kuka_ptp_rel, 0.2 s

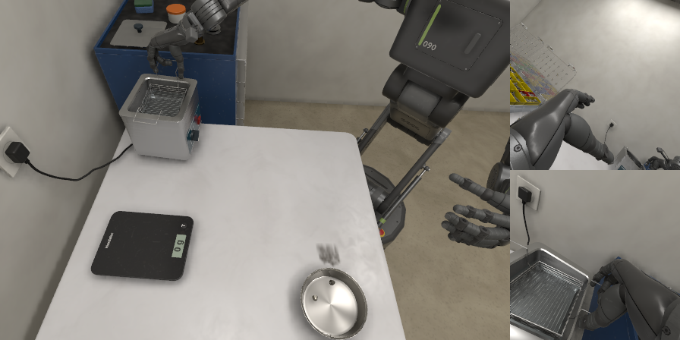R joints 95 60 -100 68 48 -57 77, 618 -571 983, 22 -10 -97, 62 -76 21, 40, tips 15 -6 124, 20 66 125, 6 31 96, -12 81 121, -28 90 109. L joints 21 20 12 103 93 -50 22, 529 212 1107, 22 -97 2, -93 -22 -31, 96, tips 15 12 123, 21 -106 124, 4 -106 125, -13 -107 122, -28 -104 102. Torso joints 302. Camera 974 141 1503, -45 -40 -80, -71 70 5

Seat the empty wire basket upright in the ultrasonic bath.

R: PTP_REL {A1 0.01, A2 0.60, A3 0.04, A4 0.67, A5 -0.15, A6 -0.06, A7 0.07}
R: GRIP(39.4)
R: SET_index({index_x 0.0, index_y -1.4, index_z -0.1})
